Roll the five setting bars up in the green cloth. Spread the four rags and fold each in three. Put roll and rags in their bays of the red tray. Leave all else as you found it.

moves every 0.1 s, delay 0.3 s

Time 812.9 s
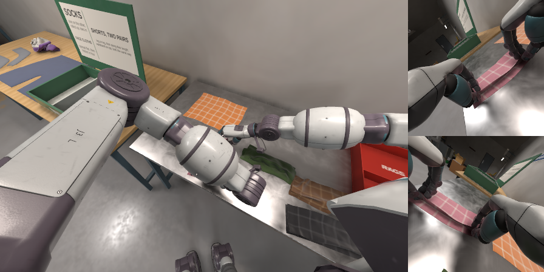C554 R527662353476597510411474538000t521549652i530570654m506570654e655564295 L506662313480597516575526439001t522451652i530430654m506430654e447564323 E486554

Rt500497499i500504500m500504500 L502499500t500504500i500496500m500495500
R501500500t500499500i500501500m500501500 L502499499t500500499i500500499m500499500e504497501
R501500499t500496500i500504500m500504500 Lt500503500i500496500m500497500
R502499499t500494500i500506500m500506500 L501500499t500506500i500494500m500495500
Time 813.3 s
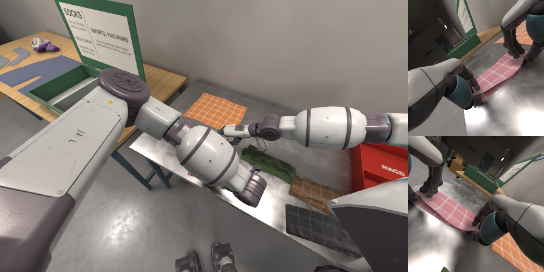C554 R528662353476597510411474538015t521540653i530575654m506576654e655564295 L506662312480597516575526439015t521460654i530424655m506425655e447564323 E486554

R503499498i500506500 L503499498m500494500
R505498497 L505498497e507497501
R507498496 L507498496e510496501
R508497495 L508497496e511496501
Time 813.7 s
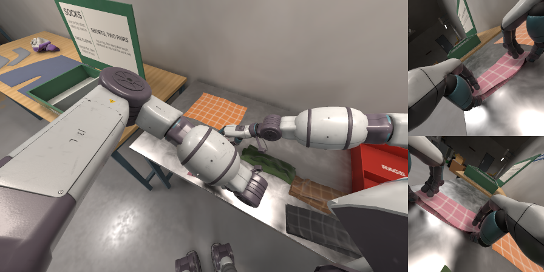C554 R528662353476597510411474538020t521538653i530578654m506578654e655563294 L507661312480597516575526439019t521461653i530422654m506422654e448564323 E486554

R507496495 L507496496e508497501
R505495496 L506495497e506496501
R503492499 L504493498499500499500e501494501
R502489499500500498500 L502489499
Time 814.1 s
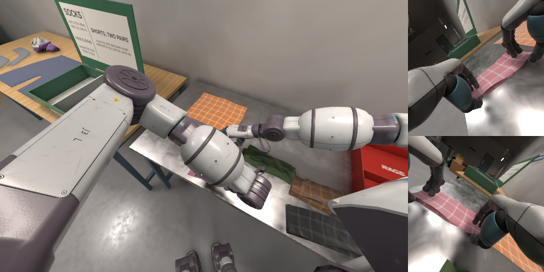C554 R531661352476597510411474538029t521533653i530583654m506583655e657561292 L509661311480597516575526439030t521467653i530417654m506417655e452562323 E486554

R501485499499500497500 L500485499498500498500
R500482499498500496500 L500481499497500497500
R500480500498500496500 L500480500497500496500
R500481500498500496500 L500481500497500496500
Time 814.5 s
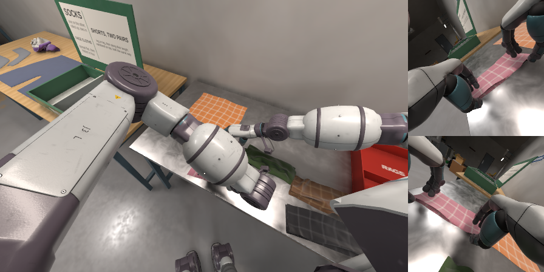C554 R533657351477597510411475538029t521533653i530583654m506583655e659559290 L511657310480597515575525439030t521467653i530417654m506417655e453560324 E486554

R500484500498500496500 L500485500498500497500e485496500
R500488502498500497500 L500488501498500498500e486499500
R497489507499500497500 L497489507498500498500e482499499
R493488513499500497500 L493488515498500498500e475498498
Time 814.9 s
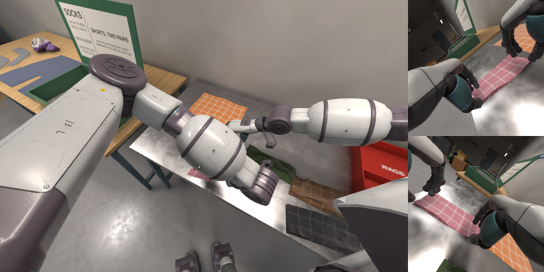C554 R533650350483598508410481539029t521533653i530583654m506583655e660556289 L512649309486598512576518438030t521467653i530417654m506417655e447556324 E486554

R489484521499500497500 L489485523498500497500e470489498
R487483525498500496500e487499522 L487483527497500496500e470477499
R488481527498500495500e485497524 L487481530497500496500e470472498
R488481525498500496500 L487482528498500497500e471476496
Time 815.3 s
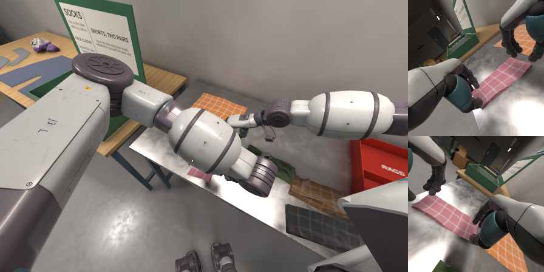C554 R532644353487599506409486539029t521533653i530583654m506583655e658555292 L510644312489599509577514437030t521467653i530417654m506417655e439555324 E486554

R490485521499500497500 L489485523498500497500e476483496
R493489515499500497500 L492488516
R497494508 L496493509499500499500
L500497504500500499500
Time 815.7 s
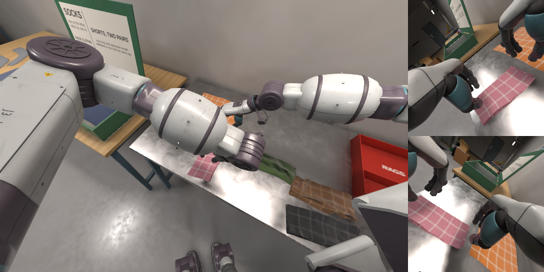C554 R527637363492600503408492539029t521533653i530583654m506583655e653555301 L506637323494600505577508437030t521467653i530417654m506417655e427546322 E486555

hold
hold
R499500509t500498500i500501500m500501500 L499500508t500501500i500499500m500499500
R498501518t500495500i500505500m500505500 L498500518t500505500i500495500m500495500
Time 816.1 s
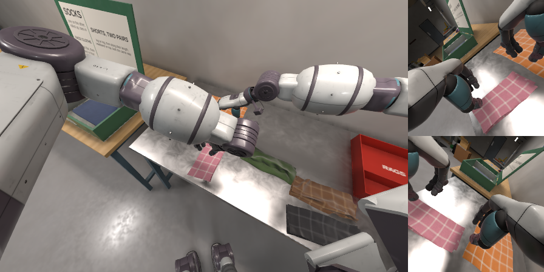C554 R526633367495600502408495539029t521533653i530583654m506583655e650554304 L503633327496600503577505437030t521467653i530417654m506417655e422542321 E486555

R497501528t500491500i500508500m500508500 L497500527t500508500i500492500m500492500
R497501533t500491500i500509500m500509500 L497500533t500509500i500491500m500491500e497493499
R497500538 L498500538e498491499
R497500541 L498500541e499493499
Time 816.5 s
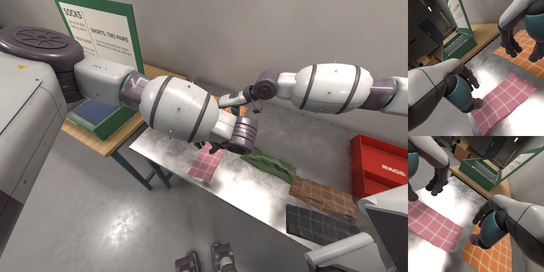C554 R525633371495600502408495540032t521532653i530584654m506585655e649555306 L503633331496600503577505437032t521468653i530416654m506415655e421542322 E486554

R497500543 L497500543e499496499
R497501544 L496501544e500497500
R497500545 L497500544e501497501
R497500543 L498500543e503499501
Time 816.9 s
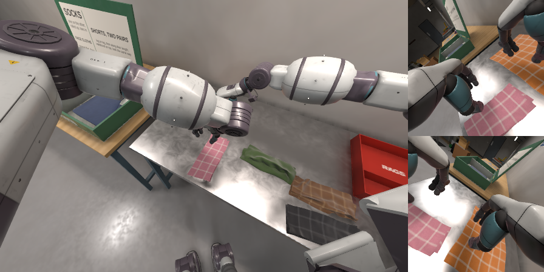C554 R524633383495600502408495539049t521524653i530593654m506593655e642557313 L502633344496600503577505437049t521476653i530407654m506407655e421539321 E486555

R498500539 L498500540e504500501
R499499536501500500500 L498500537e505500501
R500503533 L499503533e506502502
R500505531 L499505531e507504502
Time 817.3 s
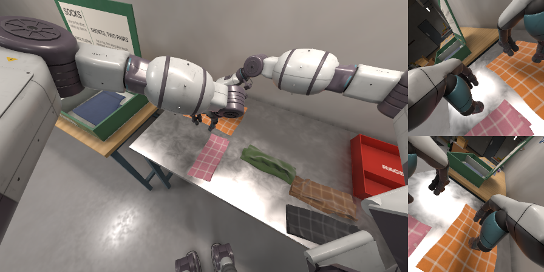C554 R522634404495600501408495539050t521523653i530593654m506593655e633559321 L501633364496600502577505437050t521477653i530407654m506406655e422538321 E486555

R501509530500500499500 L500508531e508507502
R501510530 L500511532500500499500e510509502
R501514530500501499500 L500515531500499499500e511512502
R501516529 L500516530e512513502
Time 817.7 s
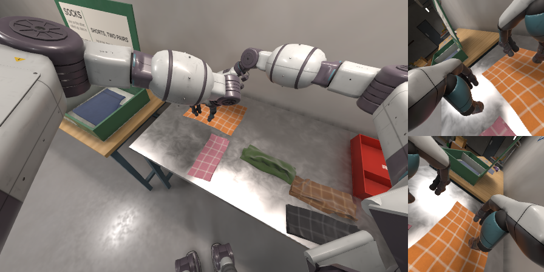C554 R522634418495600501408495539050t521523653i530593654m506593655e625562328 L500634379496600502577505437050t521477653i530407654m506406655e424539322 E486554

R501517527500501498500 L500517528500500499500e512514502
R501517525 L500517527500500498500e512514501
R500515522 L500516524e511514501
R500514519501501499500 L500514520501499499500e508519500
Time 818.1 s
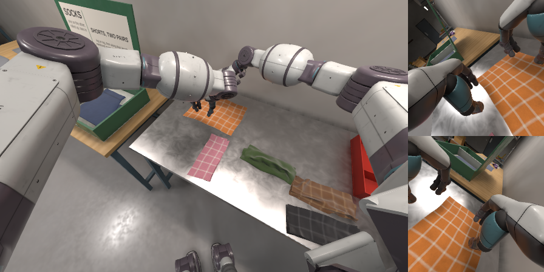C554 R522640431496600501408496540050t521523653i530593654m506593655e615565333 L500640392496600501578504438050t521477653i530407654m506406655e429544323 E486554

R501512514 L500512515e505522499
R501507511 L501508511e503518498
R501503506 L501504506
R500503501500500499500
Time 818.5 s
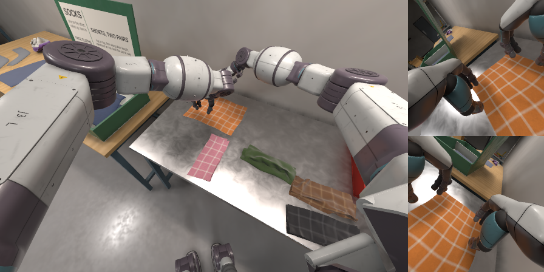C554 R523646440497600500409497541050t521523653i530593654m506593655e605569337 L499646402498600500578502438050t521477653i530407654m506406655e434550323 E486554

hold
R500499500
R499501500 L499502500
R497506502 L498506501e497512498
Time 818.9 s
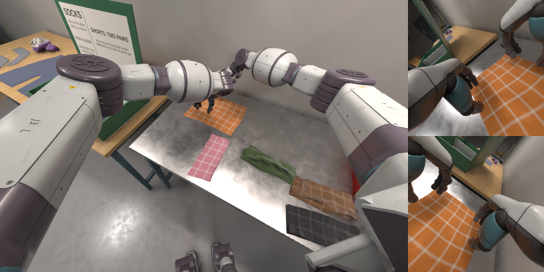C554 R523649443498600501409498541050t521523653i530593654m506593655e601570339 L499648405498600501579502438050t521477653i530407654m506406655e435555323 E486554

R495512504500499500500 L496512503e495521496
R493519506 L493519504e496521495
R491521507500499500500 L492521505
R492520506 L494519503
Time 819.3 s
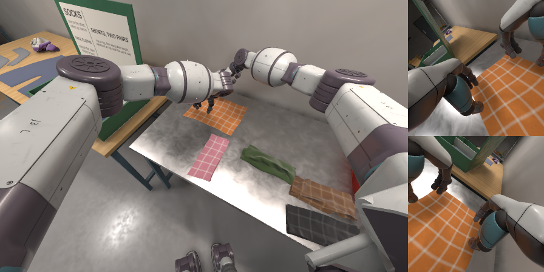C554 R522649444498600501409498541050t521523653i530593654m506593655e600571339 L499649406498600501579502438050t521477653i530407654m506406655e435557323 E486554

R494518504 L496518502
R497514502 L498515500
R499511501 L499512500
R501511500 L500510500500500499500
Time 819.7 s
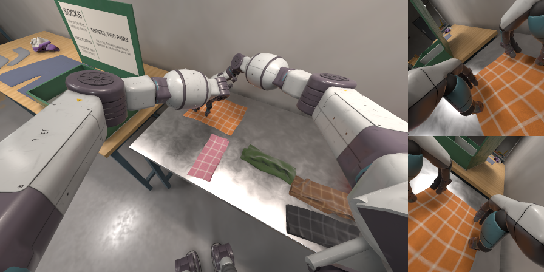C554 R520656446498600500408498540050t521523653i530593654m506593655e593575340 L496656407498600501579502438050t521477653i530407654m506406655e435564321 E486554

R500509500 L500508500e500510497
R499507500 L500507500500500500500e500512497
R500505500t501500500 L500505500e500512497
R500506499 L500505500
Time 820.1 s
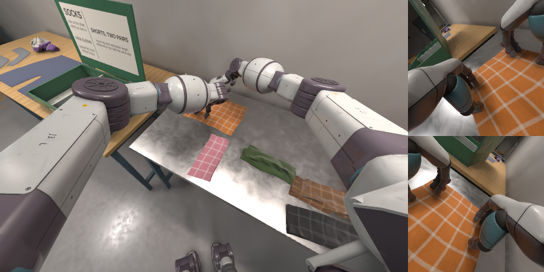C554 R519663447498600501408498540050t521523653i530593654m506593655e589579341 L496662408498600501579502438050t521477653i530407654m506406655e435568321 E486554

Lt501501500
Rt501502500i500499500m500498500 Lt500499500i500501500m500502500
Rt502504500i500498500m500499500 Lt501497500m500501500
Rt502512499i500493499m500497499 Lt501492500i500503500m500502500
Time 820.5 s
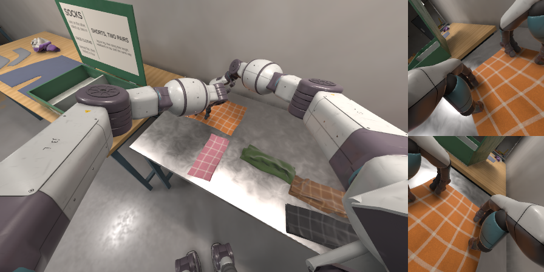C554 R519664447499600501408498540050t520523653i530593654m506593654e588579341 L496664408499600501579501438049t521476653i530407654m506406655e435572320 E486554

Rt503519497i499488498m500494499 Lt501487498i500506499m500503499
Rt503524495i499486497m500493498 Lt502481496i500510498m500506498
Rt502521495i500488498m500492499 Lt502476495i500513498m500508498
Rt501509498i500494499 Lt501485497i500509499
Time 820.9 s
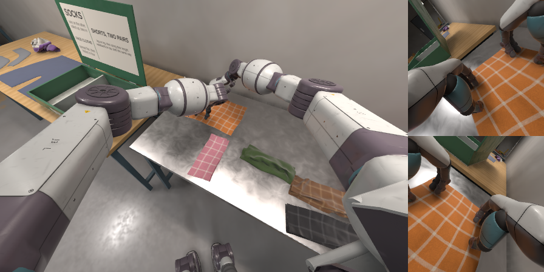C554 R519664447499600501408499540043t520526653i530589654m506591654e588579342 L496664408499600501579501438046t521474653i530409654m506408654e435572320 E486554

R502503501t500498502i500500501m500498501 Lt500496500i500504500m500503500
Rt499493503 Lt499504502i500500501m500502501
Rt499492503i500503502m500500502 Lt499507502i500498501m500501501
Lt499506502
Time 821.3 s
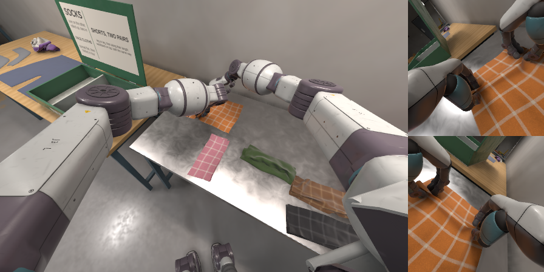C554 R518664447498600501408498540011t523548648i530576652m506582652e588579341 L496664408499600501579502438014t523452649i530421652m506416652e435572320 E486555

Rt499492502i500503501m500501501 Lt500507502i500497501m500499501
Rt499489502i500505501m500504501 Lt500510502i500495501m500497501
Rt499487502i500507501m500505501 Lt500513502i500494501m500496501
Rt499487502i500507501m500505501 Lt499513502i500494501
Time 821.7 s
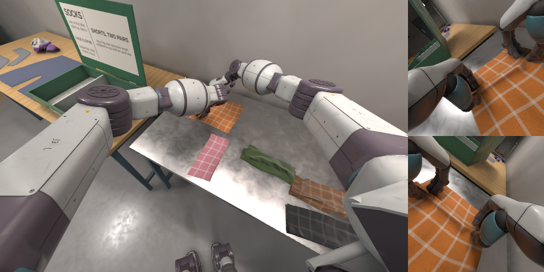C554 R518664447498600501408498540017t522543651i530579654m506582653e588580341 L496664408498600501579502438019t522457651i530420653m506417653e435572320 E486554

Rt500489502i500506501m500505501 Lt499512502m500497501
Rt500490502i500505501 Lt499511502i500497501
Lt499510502
Rt500498501i500498500m500499500 Lt500504501i500500501m500502500
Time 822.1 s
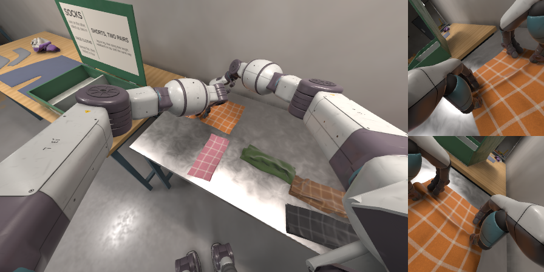C554 R518664447498600501408498540032t521533652i530586654m506586654e588579341 L496664408499600501579502438032t522466652i530414654m506414654e435572320 E486554

Rt500503500i500496499m500499500 Lt500499500i500502499m500501499
Rt501510498i500492498m500497499 Lt500493499i500505499m500503499
Rt501516497i500490498m500495499 Lt501487498i500508498m500504499
Rt502518495i500489497m500494498 Lt501485497i499509498m500505499
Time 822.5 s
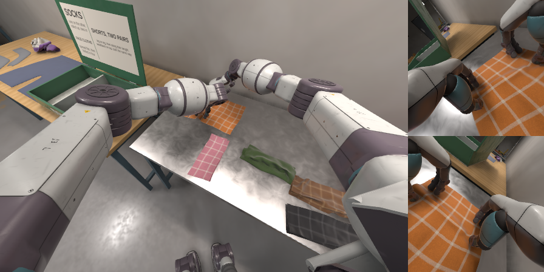C554 R518664447499600501408498540039t521529653i530589655m506588654e588579341 L495664408499600501579502438037t521470653i530412655m506413655e435572320 E486554

Rt502522494i500486496m500492498 Lt503477494i499513497m500507498
Rt501514496i500490497 Li500511497m500507498
Rt500504500i500496500m500498501 Lt501493498i500505499m500504499
Rt499495503i500501502 Lt499504502i500499501m500501501
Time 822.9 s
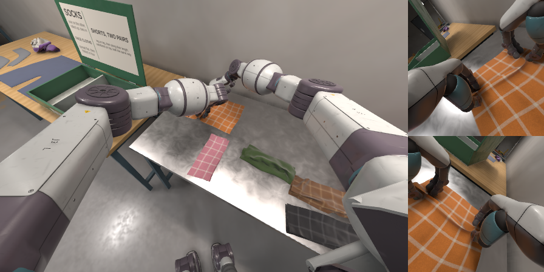C554 R518664447499600501408498540013t523546649i530576652m506581652e588579341 L496664408499600501579501438018t522458651i530421653m506418653e435572320 E486554

Rt499494503i500502502 Lt499506502
Rt499492503i500504502 Lt499508503i500497502m500499502
Rt499489503i500507502m500502502 Lt499511503i500495502m500497501
Rt499486503i500509502m500503502 Lt499512503i500493502m500496501
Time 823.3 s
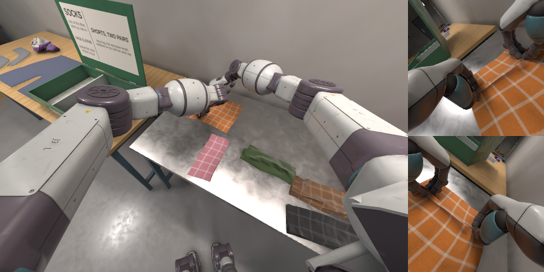C554 R518664447498600501408498540002t523552649i530571652m506577652e588580341 L496664408498600501579502438004t523449649i530427652m506423652e435572320 E486554

Rt499487503i500508502 Lt499511503
Rt500488502i500506501m500503501 Lt499510502i500495501m500498501
Rt500492502i500502501m500500501 Lt499505502i500499501m500501501
Rt500492502 Lt500500501m500499500
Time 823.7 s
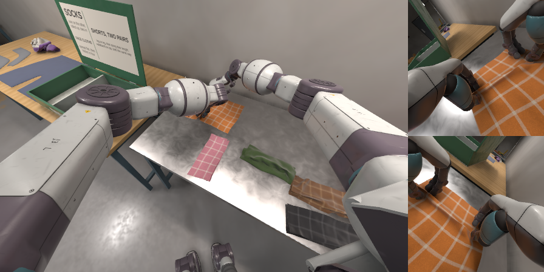C554 R518664447498600501408498540016t521542652i530578654m506579654e588579341 L496664408498600501579502438017t522458652i530422654m506420654e435572320 E486554

Rt500495501i500501500m500501500 Lt500494499i500504499m500501499
Rt501502500i500497499m500499500 Lt501489497i500507498m500503499
Rt501508498i500494498m500498499 Lt501488497i500508498m500504499
Rt502515496i500489497m500495498 Lt502484495i500509497m500506498
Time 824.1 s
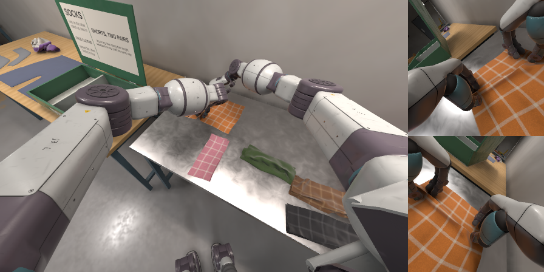C554 R518664447498600501408498540020t521539653i530579655m506579654e588579341 L496664408499600501579502438021t522460653i530420655m506419654e435572320 E486554

Rt503522492i500486495m500493497 Lt501487495i500508497m500505498
Rt502516494 Lt500492497i500505498m500503499
Rt501508498i500495499m500497500 Lt500496499i500503500
Rt501510497i500493498m500498500 Lt500494498i500505499
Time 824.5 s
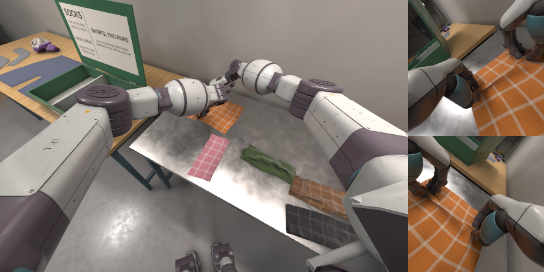C554 R519664447499600501408498540009t522546651i530573653m506577653e588579341 L496664408499600501579502438003t523449650i530428652m506423653e435572320 E486554

Rt501511496i499491498m500498500 Lt501489496i500508498m500503500
Rt501514495i499489496m500496499 Lt501485494i499511496m500505499
Rt501513495 Lt502480492i499514495m500506498
Rt502516494i500487495m500496499 Lt502479491i499515495m501506498
Rt503518493i500485495m500495499 Li500516494
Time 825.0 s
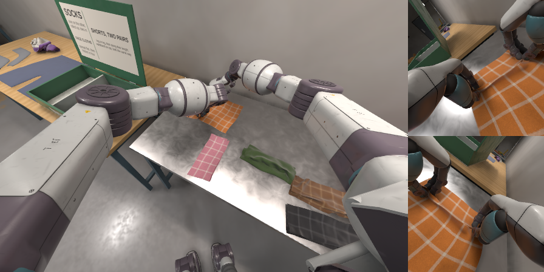C554 R518664447498600501408498540000t523553649i530570652m506571652e588580341 L496664408498600501579502438000t523448650i530428652m506426652e435572320 E486554

Rt503517493i500486495 Lt502478490i500517494m501506498
Rt503517492i499486494m500494498
Rt503519492i499485494m501494498
Rm501494498 Lt502477490i499517493
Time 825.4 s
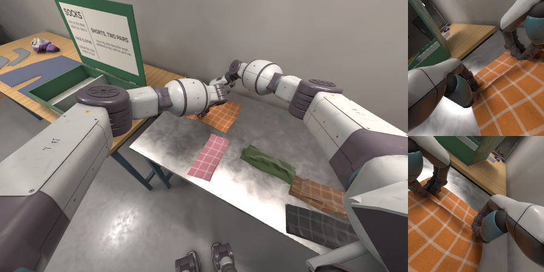C554 R518664447498600501408498540000t522557649i530567652m506569652e588580341 L496664408498600501579502438000t523447650i530428653m506429652e435572320 E486554

Ri500484493 Lm500505498
Rt503520491i500483493m500493497 Li500518493
Ri499482493 Lm500506498
hold
Rt503521490m501493497
Rm501493497 Lt502476489
Ri500482492
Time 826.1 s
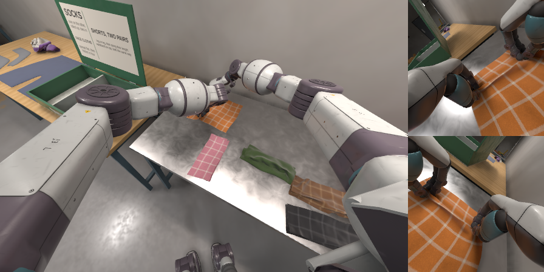C554 R518664447498600501408498540000t522557650i531567653m506568653e588580341 L496664408498600501579502438000t523447650i530428653m506430652e435572320 E486554

R501504501
R502503500 L501502500
R503500499m501492497 L502500499
R505497498 L504497498
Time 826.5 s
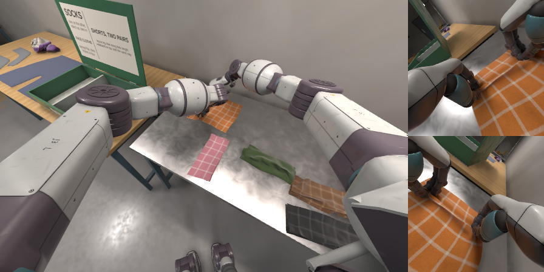C554 R518664447498600501408498540000t521557650i530567654m506567653e588580341 L496664408498600501579502438000t524447651i531428653m506430653e435572320 E486554

R505494497 L505494497i498519493
R506492497 L506492496
R507491496i498482492e511492499 L506492496
R507490495 L507491495t502475489m500506497
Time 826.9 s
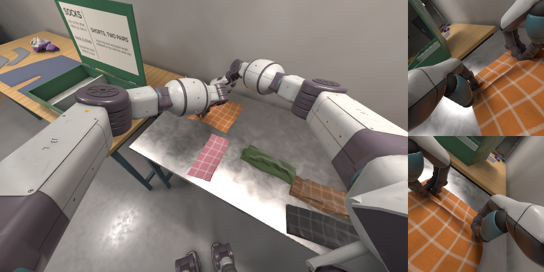C554 R520663445498600501408498540000t522557650i531567654m506567653e590579340 L497663407498600501579502438000t524447651i531428653m506430652e435571319 E486555

R509488495t504522490 L508489495i500519492
R511487494 L510487493
R512486492 L512486493i500520492e501499500
R513485491i499481492 L513485492e502505499
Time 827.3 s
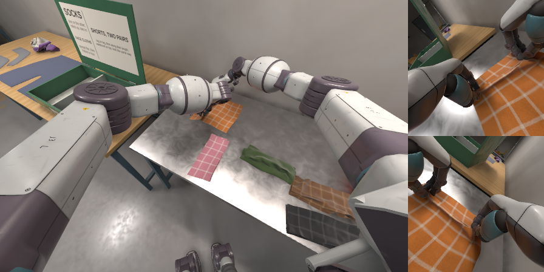C554 R523659444498600501408498540000t521557650i530567654m506567653e595576339 L499659405498600501579502438000t523447651i529428654m506431652e435570320 E486554

R513485491m500492496 L514486491e502506499
R513487492 L513487492e503508498
R514489492 L513490492e504512497
R514491492500499501500m501492496 L513493492500500501500e506516496
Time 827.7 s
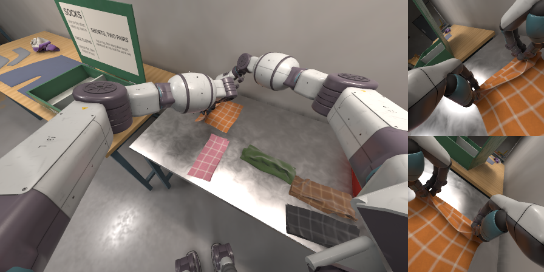C554 R527653441499600501408498540000t522557650i530568654m506567654e604573337 L504654403499600501579502438000t523447651i530428654m506431652e435569320 E486554

R514494491i499481491 L513494491501500501500e507517496
R514495492500500503500t505522490i499480491 L514494491502500502500e509511498
R513494492501500504500 L514495492502500503500
R514497491501500504500 L514498491502500503500
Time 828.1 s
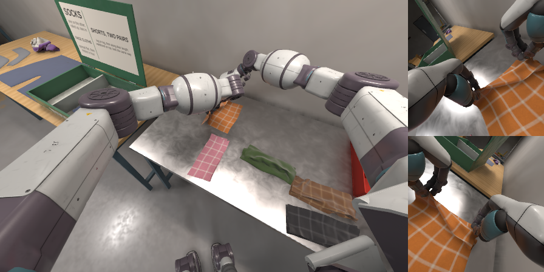C554 R533648438498600501408498539000t520558650i530567654m506563652e612570334 L509649399498600501579502438000t523447651i530428654m506431652e437574319 E486554

R514499491501500503500 L514499491502500503500
R515501491501500503500m501495498 L514501491502500503500
R514502491501500504500 L513503491502500503500
R515507490501500504500t502516493i495485494m500497499 L514506491502500503500
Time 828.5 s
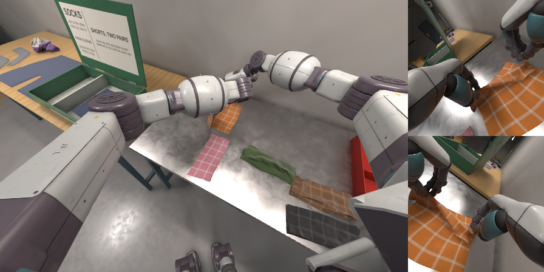C554 R539646434493600503408493539000t522559650i534567654m506563652e619570329 L516646395495600505578507438000t523447651i530428654m506431652e441576319 E486554

R515508491502500504500t501509496i496490496m499499499e514503488 L515508491502500503500
R515510491501500503500t500502498i498494498m499501500 L515509491502500503500e516510497
R514511491501500503500t500495501i500498500m500503502 L514510491502500503500e516517494
R511511492501500503500t500493501i500499500m500504502 L510511492502500503500e512517494
